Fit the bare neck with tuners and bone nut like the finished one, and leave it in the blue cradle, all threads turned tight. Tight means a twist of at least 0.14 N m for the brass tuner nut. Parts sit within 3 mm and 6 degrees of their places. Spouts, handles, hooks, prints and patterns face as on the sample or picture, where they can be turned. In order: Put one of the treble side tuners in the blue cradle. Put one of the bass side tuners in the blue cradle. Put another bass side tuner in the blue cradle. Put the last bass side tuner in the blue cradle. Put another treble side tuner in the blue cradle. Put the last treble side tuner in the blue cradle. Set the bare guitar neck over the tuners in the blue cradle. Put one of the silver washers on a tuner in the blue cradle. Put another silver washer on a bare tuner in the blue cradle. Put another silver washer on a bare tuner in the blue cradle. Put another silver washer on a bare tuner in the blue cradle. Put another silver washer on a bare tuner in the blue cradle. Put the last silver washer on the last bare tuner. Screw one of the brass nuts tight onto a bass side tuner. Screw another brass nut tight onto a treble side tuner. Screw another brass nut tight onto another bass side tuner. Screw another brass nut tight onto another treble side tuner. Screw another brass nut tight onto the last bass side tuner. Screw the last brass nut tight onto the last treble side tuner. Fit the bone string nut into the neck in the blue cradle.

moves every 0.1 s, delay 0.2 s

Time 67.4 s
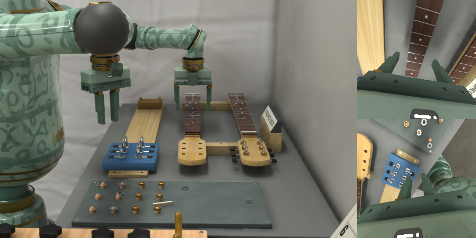C517 R454587527500600500425500434026e465523456 L509603610500600501600500496085e457550659

R491500487499482500500e494496489
R494499492499488500500
hold
hold
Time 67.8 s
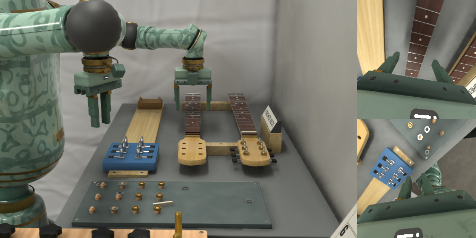C517 R450587522500600500445500417026e462521451 L509603610500600501600500496085e457550659

hold
L499510500
L499522500
L499529500
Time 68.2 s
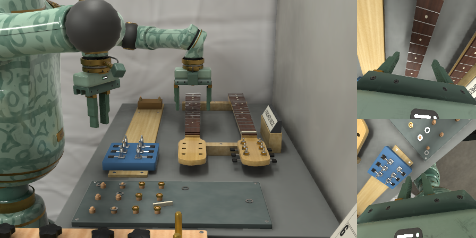C517 R450587521500600500446499416026e462521451 L509603610500600501600500496085e457550659

L500528500
L500519500
L500508500
L499502500
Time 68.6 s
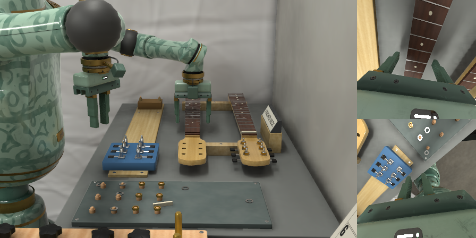C517 R450587521499600500446499416026e462521451 L509614611500600501600500496085e456556658

L499500500
hold
L500499500500500500460
L500499500500500500460
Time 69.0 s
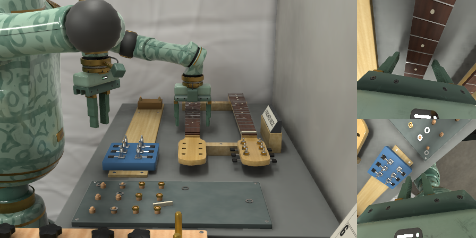C517 R450587521499600500446499416026e462521451 L509616610500600501600500496085e456557658

L500499500500500500460
L500499500500500500460
L500499500500500500490
L500499500500500499490
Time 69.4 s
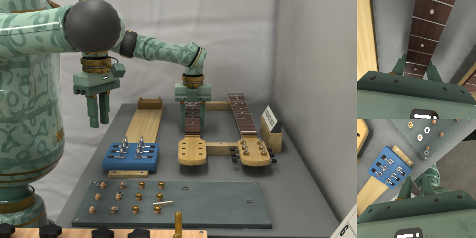C517 R450587521499600500446499416026e462521451 L509616610500600501600500496047e456557658

L500499500500500499490
hold
hold
hold
hold
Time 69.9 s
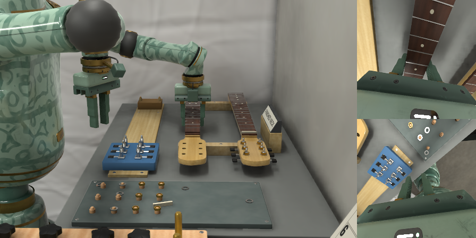C517 R450587521499600500446499416026e462521451 L509616611500600502600500496047e456557658

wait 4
L498482500
L493467500
L478464500
L461472500
L450483502
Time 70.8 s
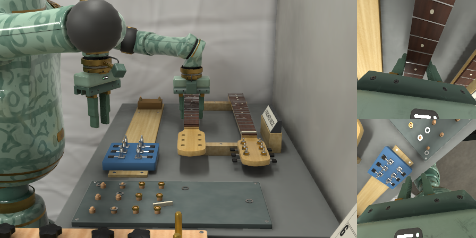C517 R450587522499600500446499416026e462521451 L507608611501600502600499496047e456554660

L447492502
L445498501
L445499501
L452502501
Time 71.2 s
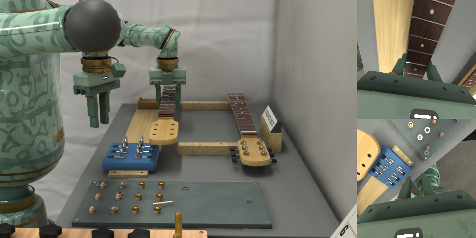C517 R450587522499600500446499416026e462521451 L488602611501600502600499496047e448549669

L462505501
L478504500
hold
hold
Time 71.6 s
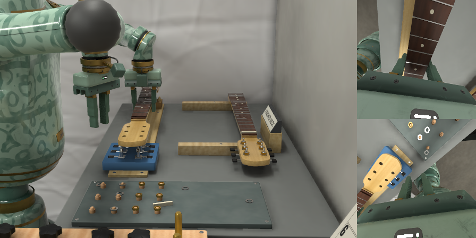C517 R450587522499600500446499416026e462521451 L470604612501600501600499496047e439548676

hold
L499499500
L499500500
L499504500
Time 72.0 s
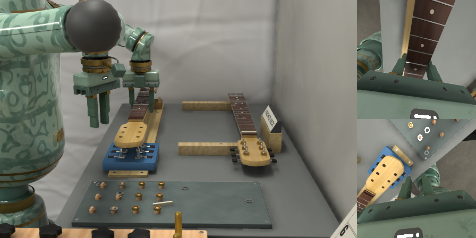C517 R450587521499600500446499416026e462521451 L469604612500600501600500496047e438548676

L500507500
L500509500
L499508500
L499508500
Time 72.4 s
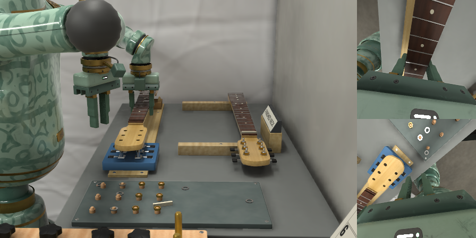C517 R450587521499600500446499416026e462521451 L469607612500600501600500496047e438549676

L499508500
L500509500
L499508500
L499504500
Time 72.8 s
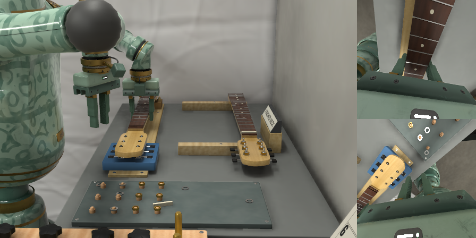C517 R450587521499600500446499416026e462521451 L469612612500600501600500496047e437551676

hold
hold
hold
L500500499500500500528
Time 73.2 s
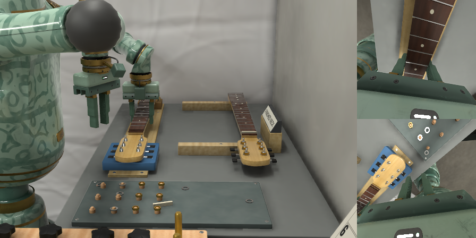C517 R450587521499600500446499416026e462521451 L469614612500600501600500496047e437552676

hold
hold
hold
R500502498500501500500 L499497501
R500515490500505500500 L499485500
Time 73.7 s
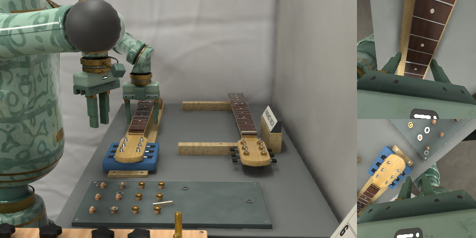C517 R450587521499600500446499416026e462521451 L469614612500600501600500496075e437552675

R500530481501509500500 L500471500
R500541474501513500500 L500461502
R500545471500514500500 L500457506
R499543474500512500500 L500460518
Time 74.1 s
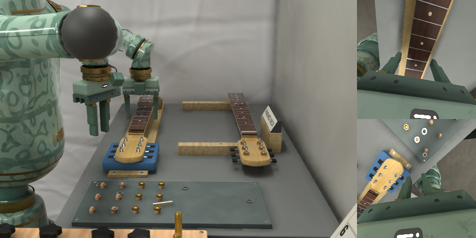C517 R450593518499600500441500420026e460525447 L469608612501600501600500496075e438550676

R499536480500510499500 L500467529
R499521489 L500474533
R500507496499502500500 L500479530
L501488519
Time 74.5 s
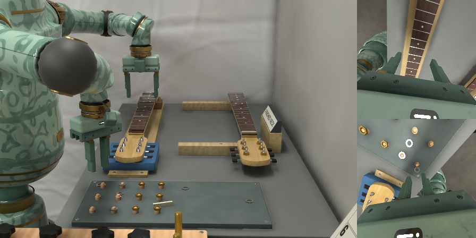C517 R450611507499600501427500431026e453536437 L469592618501600501600499496075e433540680

R500500500500500500500
hold
L499499499
L499499500
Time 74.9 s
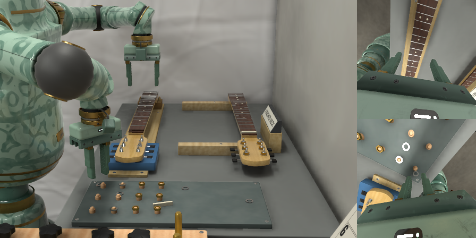C517 R450613506499600500426500433026e452537436 L470587627500600501600500496075e426537684

R500501500
R501510500
R502518500
R501515500
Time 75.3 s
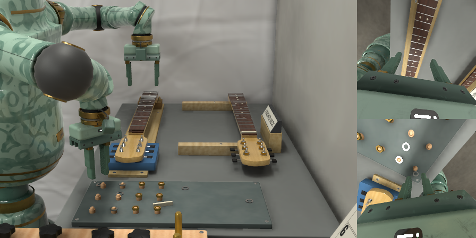C517 R450613506499600500426500433026e452537436 L470586627500600501600500496075e426537684

R500507500
hold
hold
R500500500500500500474
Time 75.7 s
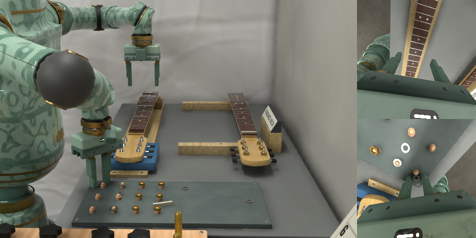C517 R450619506499600500426500433026e452541437 L470586627500600501600500496075e426537684

hold
hold
hold
hold
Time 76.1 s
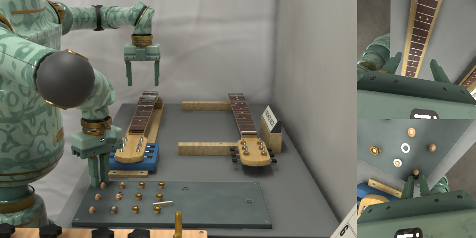C517 R451619506499600500426500433015e452541437 L470586627500600501600500496075e426537684

hold
R500483500
R501468504
R508469522
R516481540
R521489550
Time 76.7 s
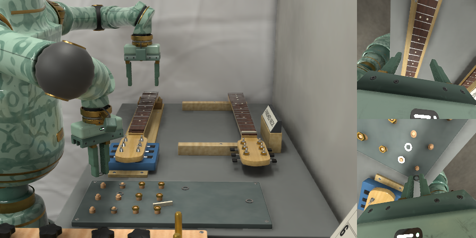C517 R451611507500600500426500433016e452537437 L470586627500600501600500496075e426537684

R521491552
R520491552
R521491552
R522492552
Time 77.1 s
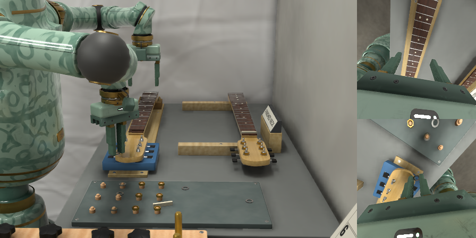C517 R460606528499600499426499433015e465535455 L470587627500600501600500496075e426537684

R521493550
R519497545
R515502536
R509503520
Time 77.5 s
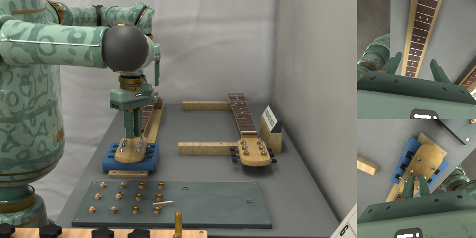C517 R468603549499600500426499433015e472534475 L470587627500600501600500496075e426537684

R503501507
hold
R500500499
R500501499
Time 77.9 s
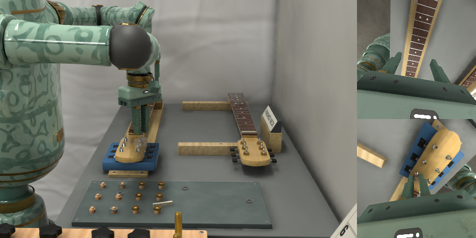C517 R472604556499600500426500433015e473535485 L470586627500600501600500496075e426537684

R500506499
R500510499
R500513499
R500512500
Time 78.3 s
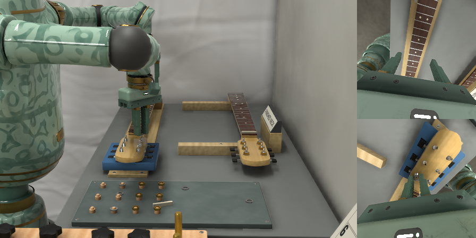C517 R472605556499600500426500433015e473535485 L470586627500600501600500496075e426537684

R500507500
hold
hold
R499500500
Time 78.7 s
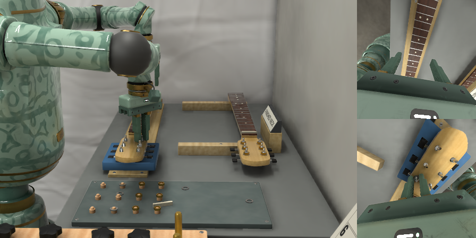C517 R472609556499600500426500432015e473538485 L470586627500600501600500496075e426537684

R499500500500500500510
R499500500500500500506
R500497499
R503484496
R508473491500500500505
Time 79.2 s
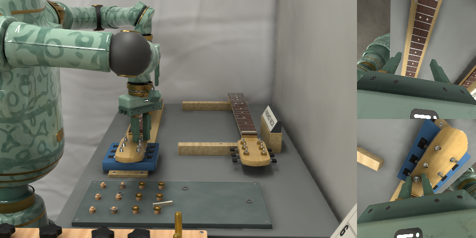C517 R472609556499600500426500432021e473538485 L470586627500600501600500496075e426537684

R519479478
R530493465
R537502457e494500464
R538505456
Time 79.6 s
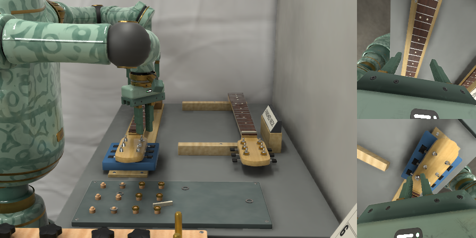C517 R476602552500600500426500432021e472533480 L470586627500600501600500496075e426537684

R538507457
R537507457
R537508457
R537508457
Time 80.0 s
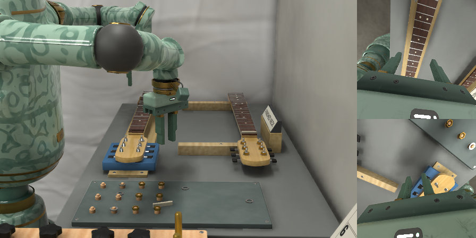C517 R491604534499600501426500432026e470533466 L470586627500600501600500496075e426537684

R537508457
R537507457
R537507457
R537507458
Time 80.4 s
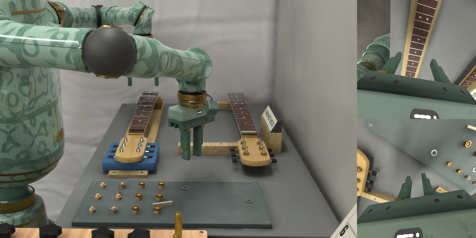C517 R507607516499600501426500432026e467533458 L470586627500600501600500496075e426537684

R538507458
R538507458
R536508459
R531507464
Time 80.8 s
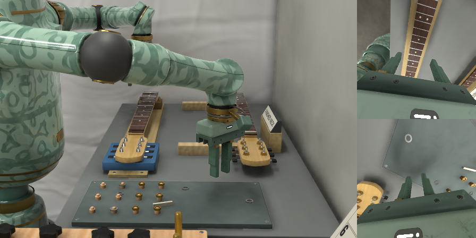C517 R522610498499600501426500432026e466535457 L470586627500600501600500496075e426537684

R519504478
R507501492
hold
hold
